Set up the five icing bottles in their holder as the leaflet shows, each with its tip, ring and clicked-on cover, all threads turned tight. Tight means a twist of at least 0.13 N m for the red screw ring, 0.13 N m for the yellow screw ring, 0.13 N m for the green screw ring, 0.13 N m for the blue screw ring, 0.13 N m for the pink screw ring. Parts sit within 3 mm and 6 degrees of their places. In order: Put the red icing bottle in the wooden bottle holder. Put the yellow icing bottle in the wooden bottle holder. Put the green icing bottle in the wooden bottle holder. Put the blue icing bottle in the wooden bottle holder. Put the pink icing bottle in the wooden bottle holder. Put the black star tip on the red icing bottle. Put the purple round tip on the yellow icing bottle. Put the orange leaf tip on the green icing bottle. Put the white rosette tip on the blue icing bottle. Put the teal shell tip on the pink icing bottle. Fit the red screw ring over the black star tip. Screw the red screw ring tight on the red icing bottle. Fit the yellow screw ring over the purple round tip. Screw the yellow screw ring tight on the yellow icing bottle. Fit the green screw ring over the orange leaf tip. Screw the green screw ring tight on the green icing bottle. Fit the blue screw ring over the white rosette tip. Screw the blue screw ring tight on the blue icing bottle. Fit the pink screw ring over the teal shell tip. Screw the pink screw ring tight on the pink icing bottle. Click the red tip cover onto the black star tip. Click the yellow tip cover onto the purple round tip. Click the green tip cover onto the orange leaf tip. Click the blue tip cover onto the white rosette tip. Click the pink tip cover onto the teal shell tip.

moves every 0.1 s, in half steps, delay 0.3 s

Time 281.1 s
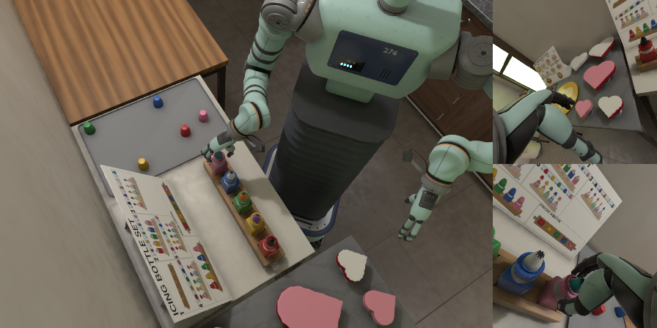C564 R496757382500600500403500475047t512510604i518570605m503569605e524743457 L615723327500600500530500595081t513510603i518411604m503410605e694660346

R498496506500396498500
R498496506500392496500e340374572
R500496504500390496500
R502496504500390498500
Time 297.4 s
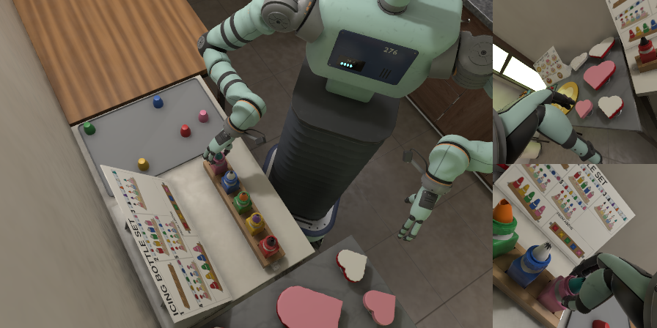C564 R496758382500600500412500452029t509518604i518560605m504561605e488725462 L614723327500600500530500595081t513510603i518411604m503410605e694660346

Rt501503500i500498500m500499500
Rt500499500i500501500m500501500
Rt500499500i500502500m500501500
Rt501499500i500502500m500502500
Rt501498500i500502500m500503500
Rt502492500i499507500m500507500
Rt503492500
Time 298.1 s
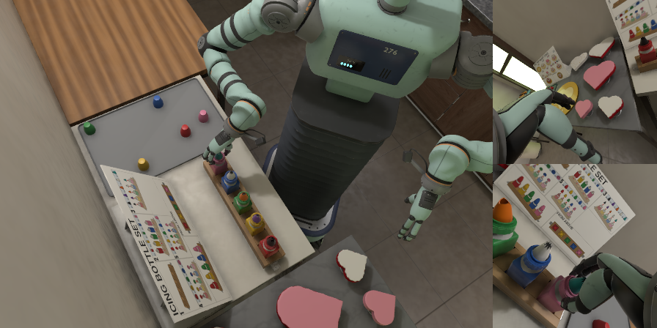C564 R496758382500600500412500453034t508516604i519562605m504563605e488726462 L614723327500600500530500595081t513510603i518411604m503410605e694660346

Rt503496500i499504500m500503500
hold
hold
Rt501501500
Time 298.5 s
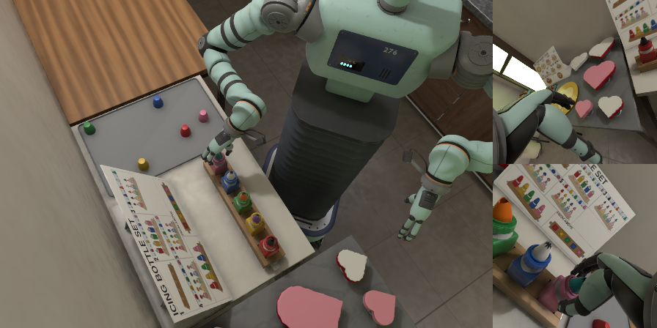C564 R496758382500600500412500453047t511509604i518569605m504569605e488726462 L614723327500600500530500595081t513510603i518411604m503410605e694660346

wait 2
R496474508t500501500i500499500m500499500
R491454515
R476466532
R461492548e467450556
R448516565e459422579
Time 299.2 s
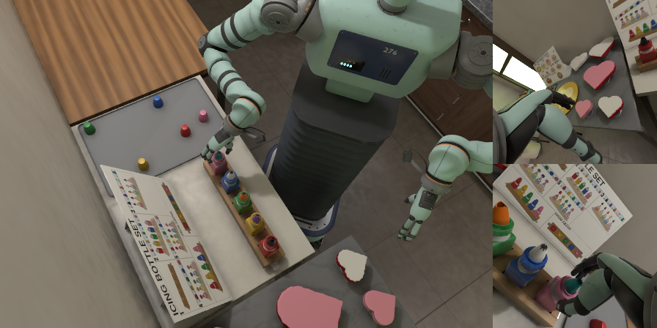C564 R495754383500600500412500453046t512510604i518568605m504569605e488726463 L614723327500600500530500595081t513510603i518411604m503410605e694660346

R438530576e467406588
R435534578e479402583
R437534578e490408571
R440534576500502502500e497420556
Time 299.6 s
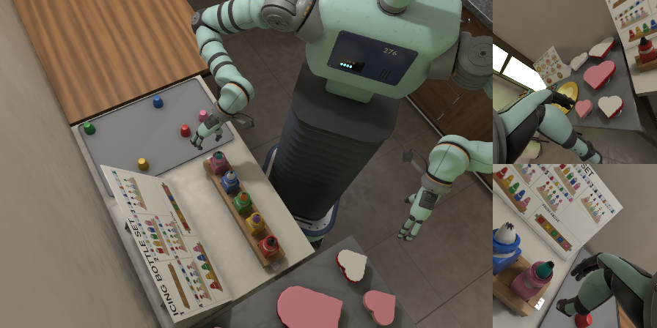C564 R486755395500600500412500453045t512510604i518568605m504568605e483715475 L614723327500600500530500595081t513510603i518411604m503410605e694660346

R444532570
R457532553
R474530534500500500500
R489516517
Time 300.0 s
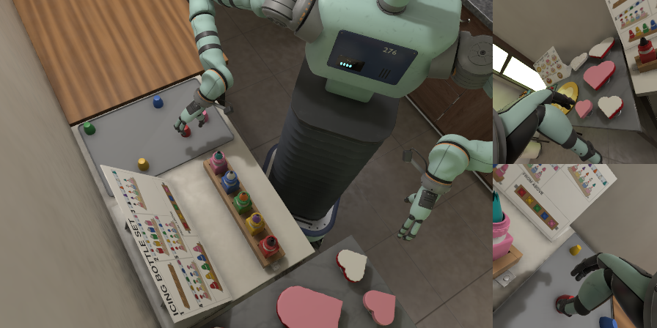C564 R471763412500600500412500453045t512510604i518568605m504568605e480695491 L614723327500600500530500595081t513510603i518411604m503410605e694660346

hold
hold
hold
hold
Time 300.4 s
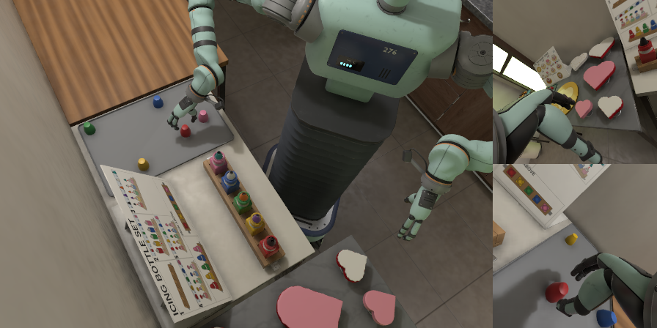C564 R466768418500600500412500453045t512510604i518568605m504568605e481690495 L614723327500600500530500595081t513510603i518411604m503410605e694660346

hold
R500498500
R500498498
hold
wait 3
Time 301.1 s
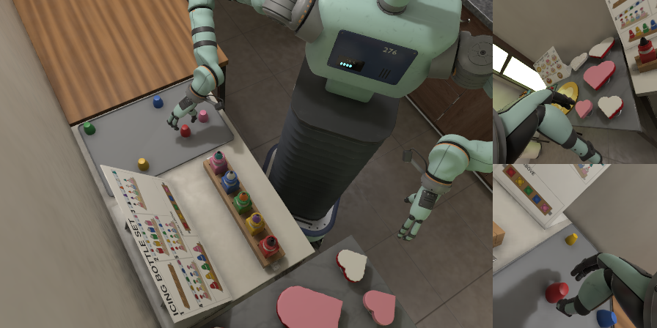C564 R466768418500600500412500453045t512510604i518568605m504568605e481690495 L614723327500600500530500595081t513510603i518411604m503410605e694660346

hold
R502514500
R502534500
R502540500
R502536500
R502524500
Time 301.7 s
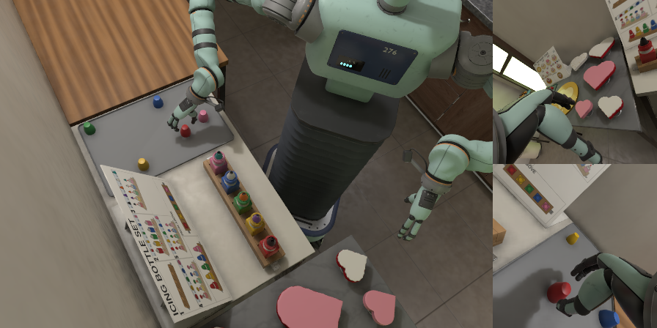C564 R466771418500600500412500453045t512510604i518568605m504568605e481692495 L614723327500600500530500595081t513510603i518411604m503410605e694660346

R500512502
R500504502
hold
hold
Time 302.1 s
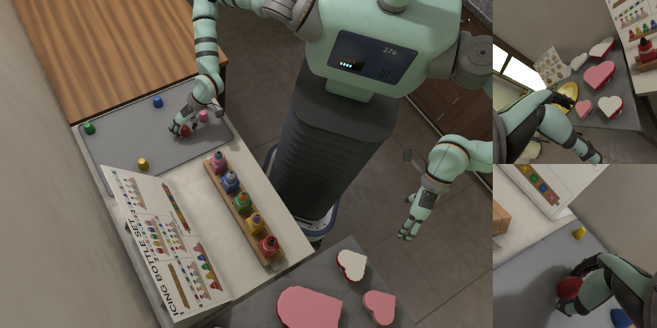C564 R466779417500600500412500453045t512510604i518568605m504568605e484698494 L614723327500600500530500595081t513510603i518411604m503410605e694660346

Rt500503500i500497500m500497500
Rt500509500i500492500m500491500
Rt500512500i500488500m500488500
Rt500511500i500489500m500489500
Rt501506499i500496499m500499499
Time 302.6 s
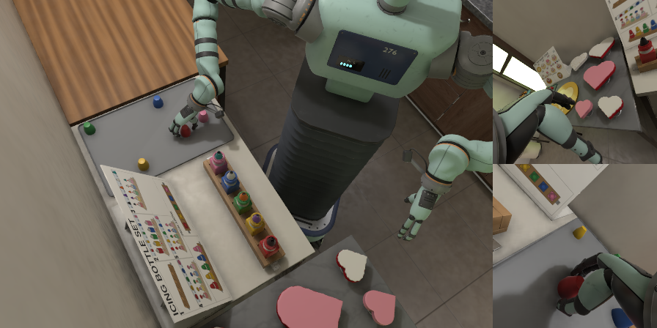C564 R466779418500600500412500453042t512512604i518566605m504567605e484699494 L614723327500600500530500595081t513510603i518411604m503410605e694660346

Rt502518496i499490497m500497498
Rt503528490i499484494m500494496
Rt503527490i499483494m500492497
R502492500t503528490i499480494m501489497e494494496
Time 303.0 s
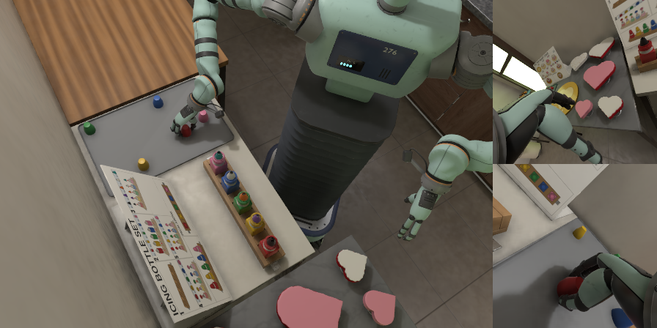C564 R466779418500600500412500453029t513518605i518560606m504559606e484699494 L614723327500600500530500595081t513510603i518411604m503410605e694660346

R504470496t502527490i499479493e486478499
R505450486500498500500
R510448459500490500500
R516458433500486500500
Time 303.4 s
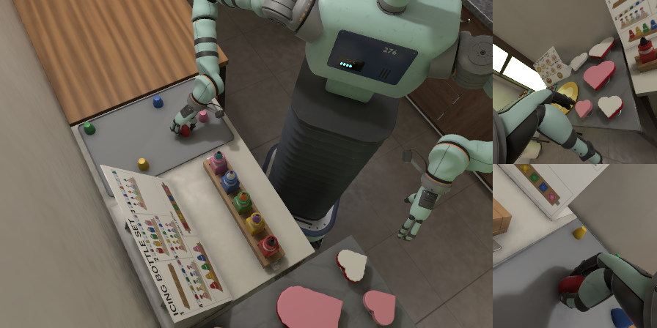C564 R467778417500600500412500453026t513521604i517559605m503559605e483698494 L614723327500600500530500595081t513510603i518411604m503410605e694660346

R523466412500482500500
R526468402500480500500e470530432
R528468400500480500500
R530468400500478498500
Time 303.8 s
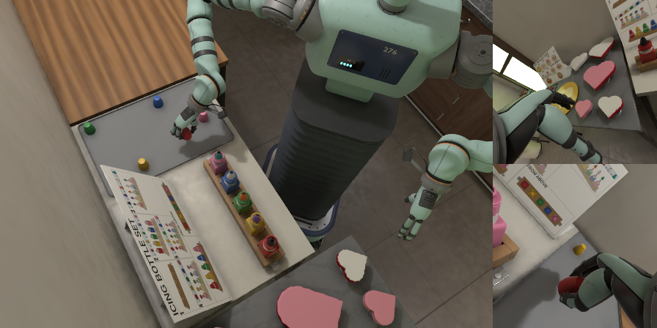C564 R469768406500600500416500447026t513520604i517559605m504559605e479696489 L614723327500600500530500595081t513510603i518411604m503410605e694660346

R534468402498478498500
R536468404498480500500
R542468405500480500500
R546468407500478498500
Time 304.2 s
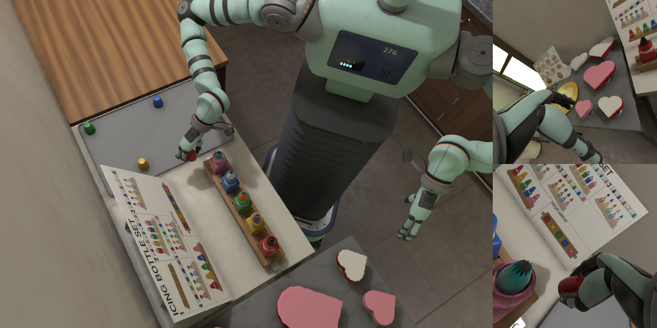C564 R475762384500600501425500434025t513520604i517559605m504558605e473704473 L614723327500600500530500595081t513510603i518411604m503410605e694660346

R549468411498478498500
R553468413498480500500
R559470416498480500500e512514407
R565470420498478500500t501528490i500481494
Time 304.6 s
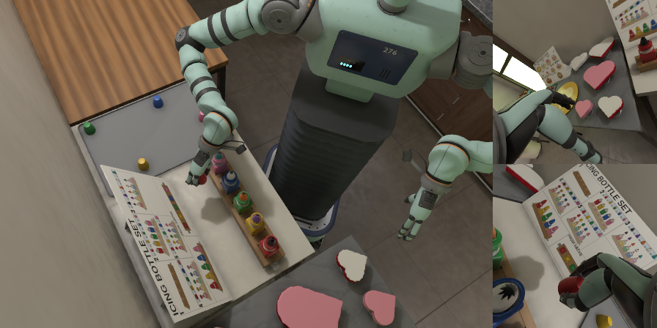C564 R484756362500600501437501422025t513520604i517559605m504558605e473712453 L614723327500600500530500595081t513510603i518411604m503410605e694660346

R570468424498478500500
R572468428500480498500
R576468433500480498500
R582468437498478500500
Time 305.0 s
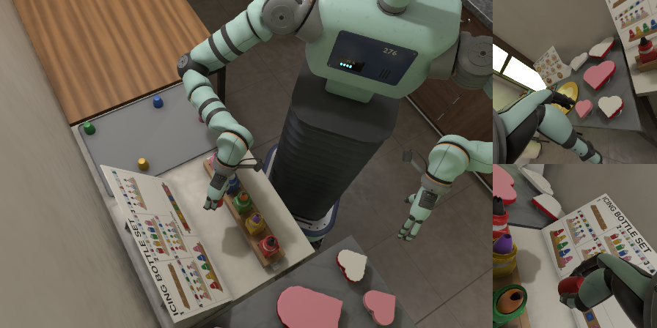C564 R498750343500600500450500413025t512520604i517559605m504559605e476715432 L614723327500600500530500595081t513510603i518411604m503410605e694660346

R587470443498478500500
R587472451498480500500
R582480461498482498500
R570490470500484498500
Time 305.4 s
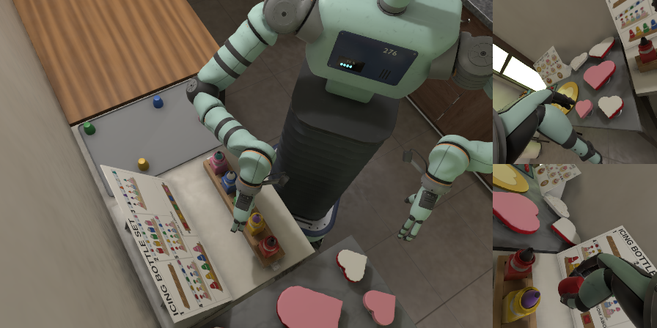C564 R515743328500600500465500406025t512520604i517558605m504559605e483716413 L614723327500600500530500595081t513510603i518411604m503410605e694660346

R545506481500490500500
R524522495498494500500
R508516500
R500504502
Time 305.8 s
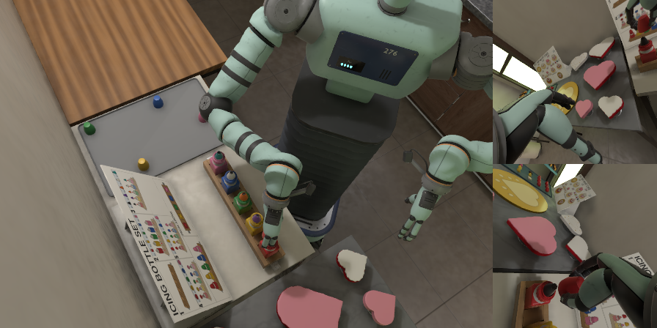C564 R532741319500600501477501403025t512520604i517558605m504559605e493715400 L615723327500600500530500595081t513510603i518411604m503410605e694660346

hold
hold
hold
hold
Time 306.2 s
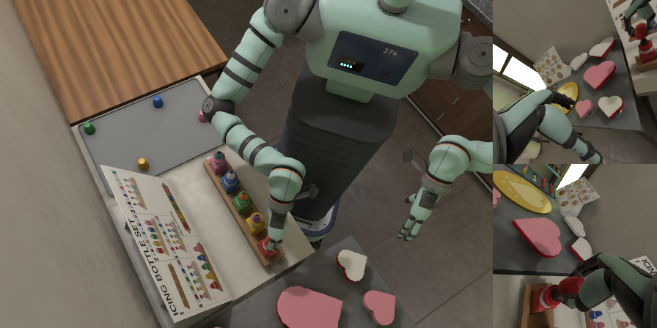C564 R534744318500600500479500402025t512520604i517558605m504559605e495717399 L614723327500600500530500595081t513510603i518411604m503410605e694660346

R498496504
R496496504
hold
hold
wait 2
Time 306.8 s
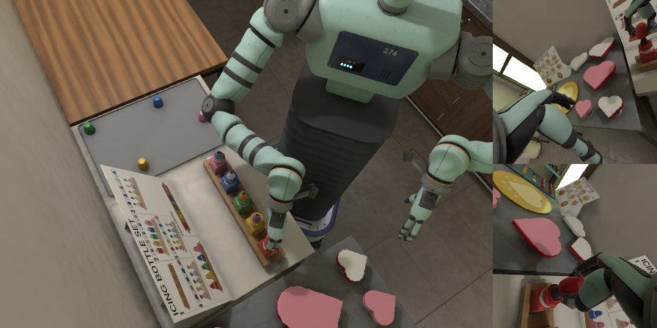C564 R534744318500600500479500402025t512520604i517558605m504559605e494717399 L615723327500600500530500595081t513510603i518411604m503410605e694660346

hold
Rt504528490m500489496
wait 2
R500512504
R502524504
R500524502
R500520502
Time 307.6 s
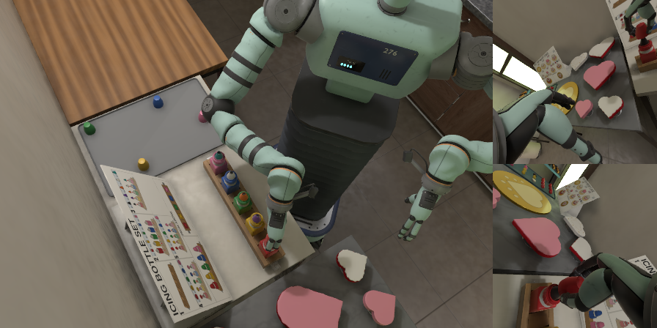C564 R534744318500600500479500402025t512520604i517558605m503558605e494717399 L615723327500600500530500595081t513510603i518411604m503410605e694660346

R500516502e498500502
R500514502e498498500
R498510502
R498506502
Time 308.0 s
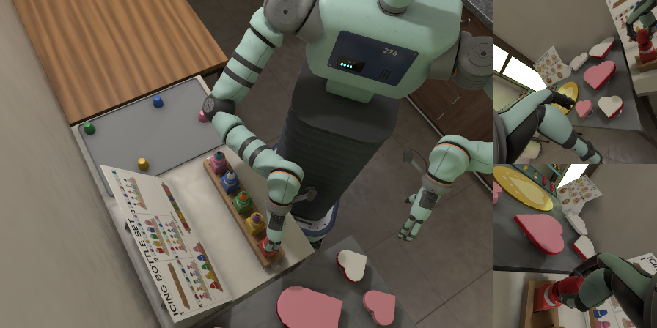C564 R534749318500600500479500402026t513520604i517559605m503559605e495718401 L615723327500600500530500595081t513510603i518411604m503410605e694660346

hold
hold
hold
R500504504
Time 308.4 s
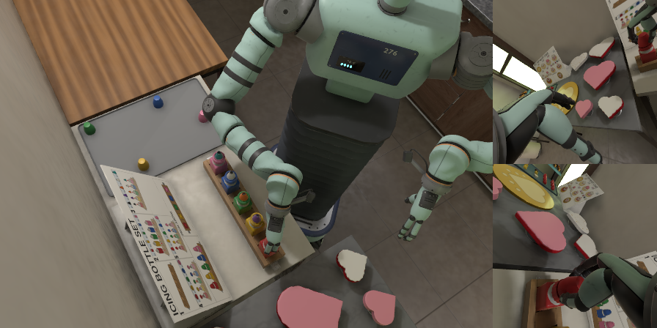C564 R534752318500600500479500402026t513520604i517559605m503559605e495718401 L615723327500600500530500595081t513510603i518411604m503410605e694660346

R500508504t502529489
R500510502
R500512502
R498512502
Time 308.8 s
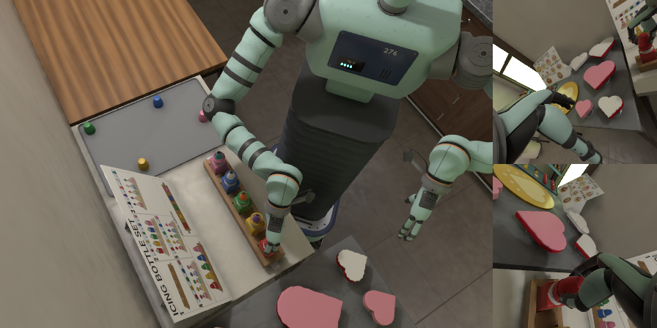C564 R534753318500600500479500402026t513520604i517559605m503559605e495718401 L615723327500600500530500595081t513510603i518411604m503410605e694660346

R498510502
R498506504
R498500504
R500496502
R500492502
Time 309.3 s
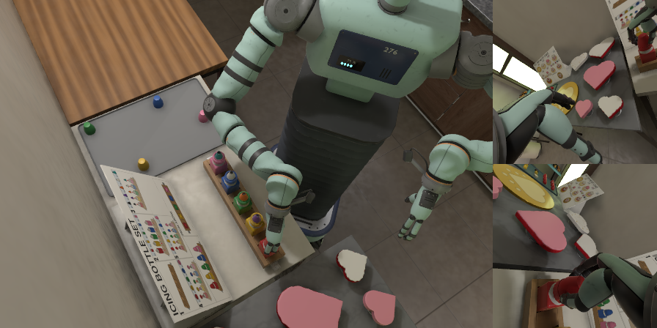C564 R534753318500600499479499402026t513520604i517559605m503559605e495719401 L615723327500600500530500595081t513510603i518411604m503410605e694660346

hold
hold
hold
R498498504
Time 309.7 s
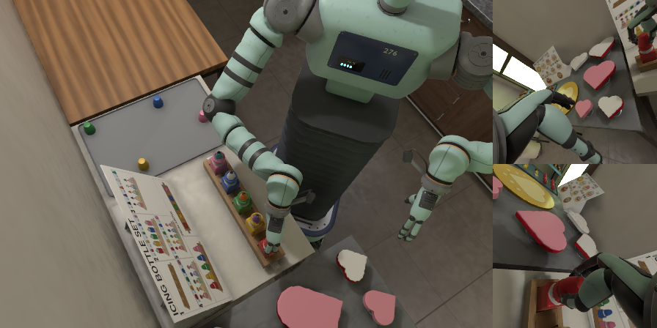C564 R534753318500600500479500402026t513520604i517559605m503559605e495719401 L614723327500600500530500595081t513510603i518411604m503410605e694660346

R498502502
Rt501529489
hold
hold
Rt501515496i500490497m501495498
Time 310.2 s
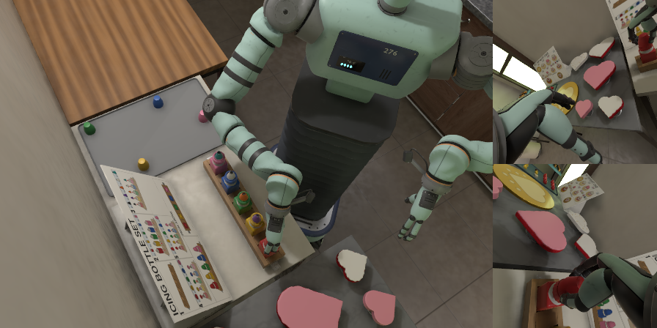C564 R534753318500600500479500402026t513520604i517559605m503559605e495719401 L615723327500600500530500595081t513510603i518411604m503410605e694660346

Rt501500500i500500501m500499500
Rt501499500i500501500m500501500
R500500504t500499500i500501500m500502500
Rt500499500i500502500m500502500
Rt500498500i500502500m500503500
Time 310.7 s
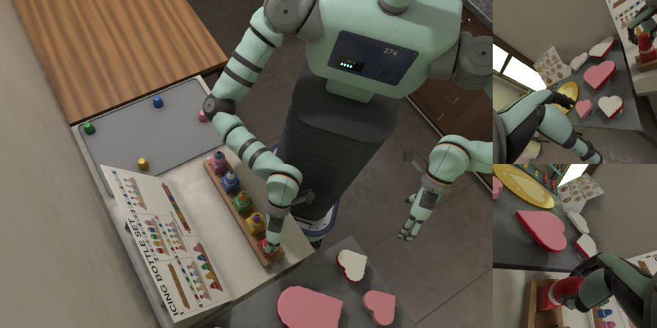C564 R534753318500600500479500402027t512519604i518559605m503559605e495719401 L615723327500600500530500595081t513510603i518411604m503410605e694660346

Rt500492500i499508500m500508500
Rt500493500
Ri500504500m501504500
Rt500499500
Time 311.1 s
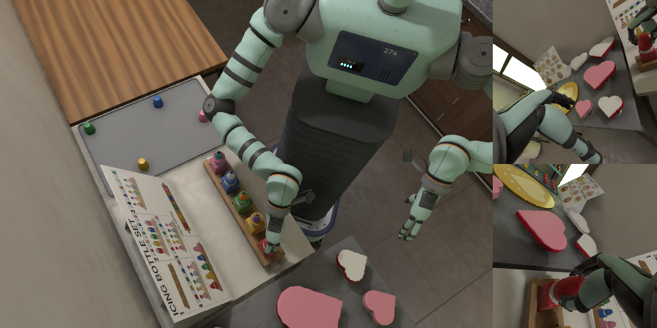C564 R534753318500600500479500402034t512516604i518563606m503563605e495719402 L615723327500600500530500595081t513510603i518411604m503410605e694660346

R500482502
R500454502
R494442508
R489446521
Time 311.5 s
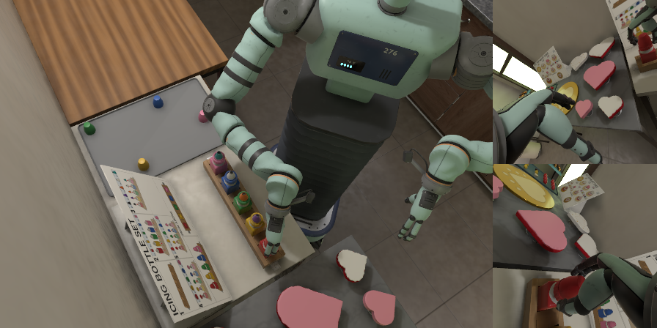C564 R534753319500600500479500402046t512510604i518568606m503569605e495719402 L615723327500600500530500595081t513510603i518411604m503410605e694660346

R478462541
R466482564
R455494581e450500567
R447500587
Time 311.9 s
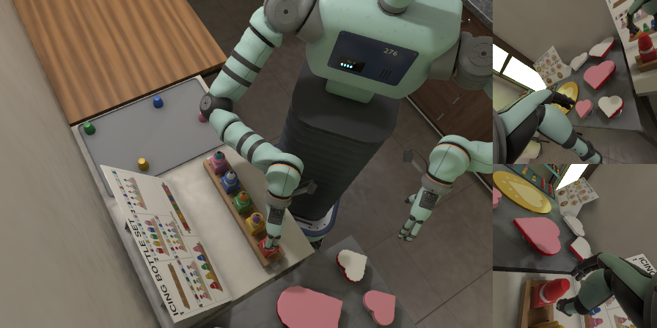C564 R533742322500600500479500402045t512510604i518568606m504568605e493717401 L615723327500600500530500595081t513510603i518411604m503410605e694660346

R441502588
R439504586
R435504582
R433504578
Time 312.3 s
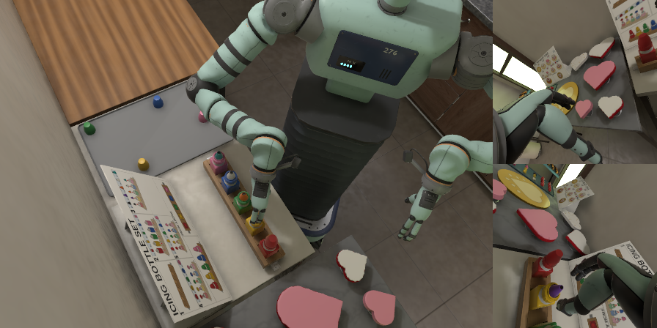C564 R522741339500600499479499402045t512510604i518568606m504568605e483717415 L614723327500600500530500595081t513510603i518411604m503410605e694660346

R428502574
R422502571
R420504565
R418506561
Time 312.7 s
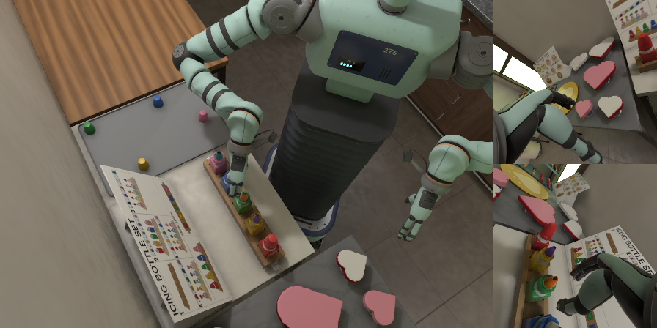C564 R508742356500600499479499402045t512510604i518568606m504568605e472711438 L614723327500600500530500595081t513510603i518411604m503410605e694660346

R415514555
R415526549
R414532541
R414534537
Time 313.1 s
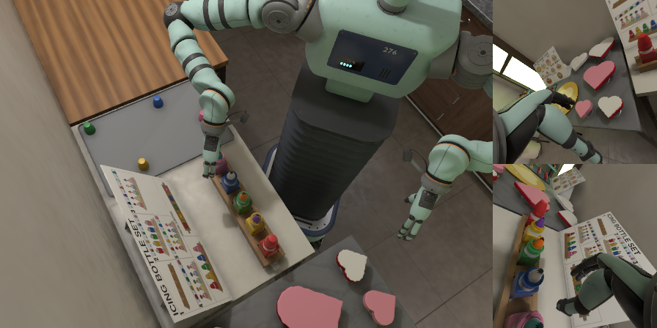C564 R490744370500600500479500402045t512510604i518568606m504568605e466697460 L614723327500600500530500595081t513510603i518411604m503410605e694660346

R412536533e501474522
R410536530e501484510
R409534524
R411534519
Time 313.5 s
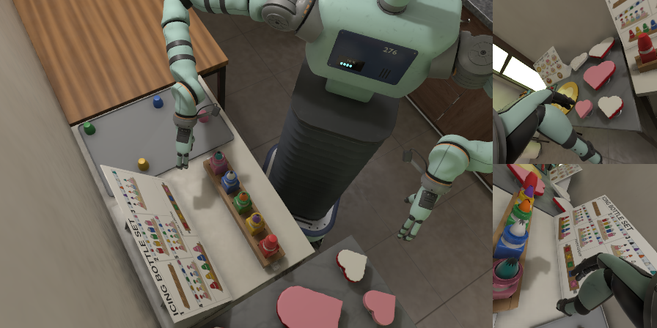C564 R470752379500600500479500402045t512510604i518568606m504568605e465685471 L614723327500600500530500595081t513510603i518411604m503410605e694660346

R411534515
R413532511e495510478
R428530508
R452530505
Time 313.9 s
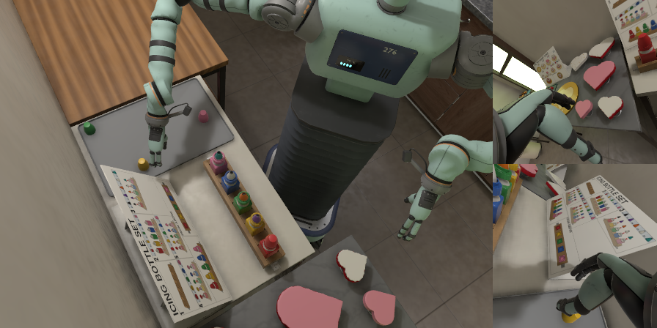C564 R450760384501600500479500402045t512510604i518568606m504568605e464681471 L614723327500600500530500595081t513510603i518411604m503410605e694660346

R476522503
R492508502
R500498502
hold
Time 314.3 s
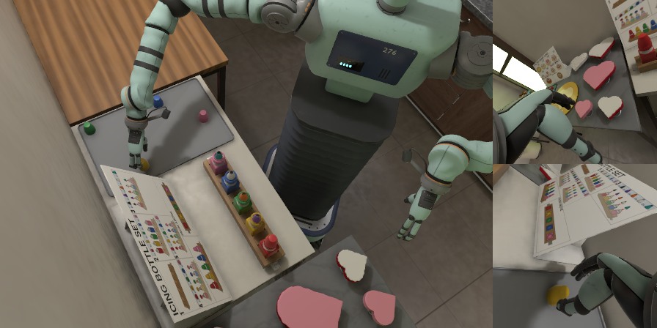C564 R435768385501600500479500402045t512510604i518568606m504568605e464686466 L614723327500600500530500595081t513510603i518411604m503410605e694660346

hold
hold
hold
R504496500
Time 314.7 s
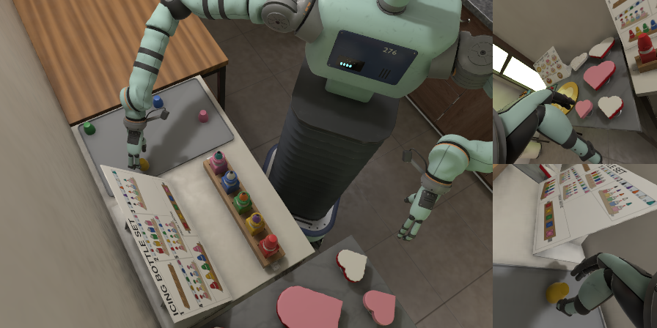C564 R435769385500600500479500402045t512510604i518568606m504568605e464688466 L614723327500600500530500595081t513510603i518411604m503410605e694660346

hold
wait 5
R502514502
R502532502
R502538500
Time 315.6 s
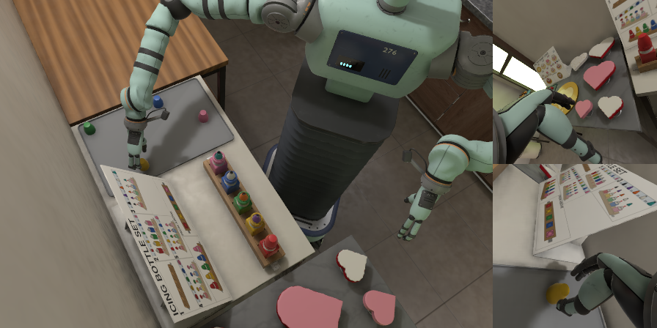C564 R435768385500600500479500402045t512510604i518568606m504568605e464688466 L614723327500600500530500595081t513510603i518411604m503410605e694660346

R502538500
R502526502
R502512502
R502502502
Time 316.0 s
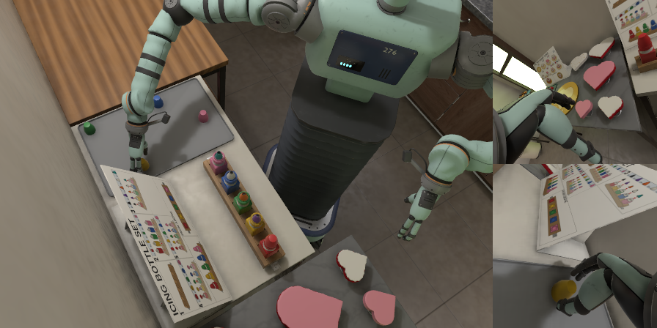C564 R435775385500600500479500402045t512510604i518568606m504568605e466694465 L614723327500600500530500595081t513510603i518411604m503410605e694660346

hold
hold
Rt500503500i500497500m500497500
Rt500509500i500492500m500491500
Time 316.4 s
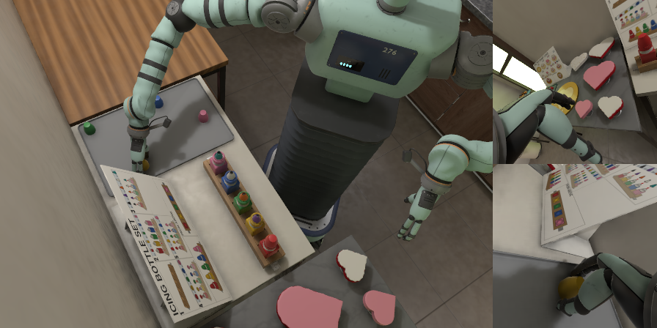C564 R435779385500600500479500402045t512510604i518568606m504568605e467697464 L614723327500600500530500595081t513510603i518411604m503410605e694660346

Rt500512500i500488500m500488500
Rt500511500i500491500m500489500
Rt501507499i500494499m500498499
Rt502518495i500488496m500496497
Rt503529489i499482493m500493496
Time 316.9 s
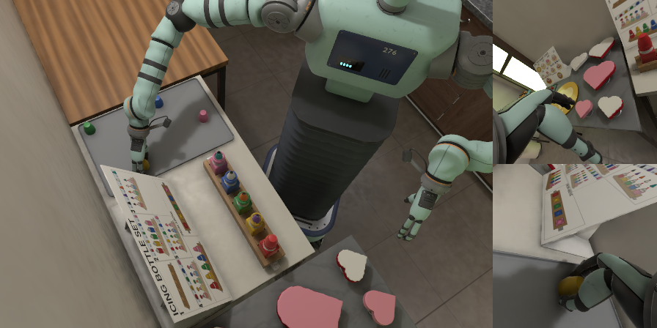C564 R435779385500600500479500402030t512517605i518560606m503560606e467697464 L614723327500600500530500595081t513510603i518411604m503410605e694660346

Rm500492497
R502492502t503529489i499479493m500489497
R506472500
R514450497t503527490m501489497
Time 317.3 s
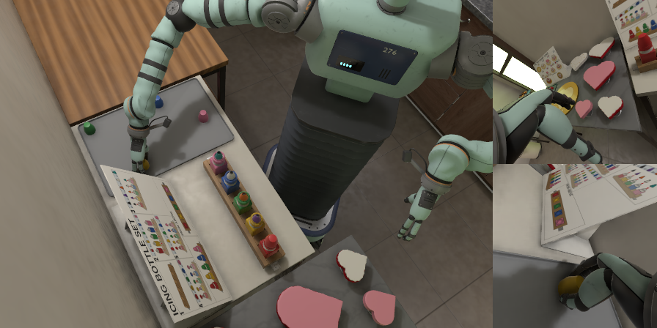C564 R435779385500600500479500402026t513520604i518559605m503559605e467697464 L614723327500600500530500595081t513510603i518411604m503410605e694660346

R536444494
R561448488
R581456483502500498500
R591458476
